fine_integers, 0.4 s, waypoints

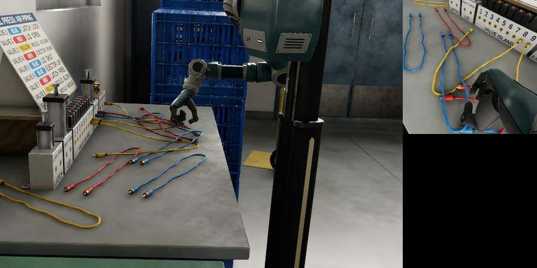R 188 -282 47, -16 40 -90, 99 8 -14, 9, tips 17 30 105, 18 64 106, 6 44 73, -10 40 65, -21 39 58. Base. Camera 758 1225 492, -37 -89 -28, -93 37 5
18814,-28197,4732,-18765,-19744,-2516,912,1734,2969,10535,1781,6411,10644,646,4350,7298,-970,4021,6504,-2113,3904,5842,0,0,0

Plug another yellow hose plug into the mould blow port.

28860,-17611,5558,-22914,-14326,-3170,1214,1691,2806,10645,1729,6571,10749,562,4351,7409,-970,4021,6604,-2101,3919,6022,-1,1,-1
